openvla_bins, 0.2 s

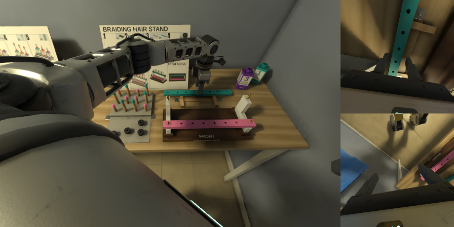R 303 107 168, 0 61 79, -80 -48 36, 110. L 143 -128 650, 0 61 79, 1 79 -61, 46. Base. Head 37 53. Camera 490, 0 -61 -79

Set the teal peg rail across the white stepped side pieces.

128 128 128 128 128 128 255 128 130 131 128 128 127 108 128 128 128 128 128
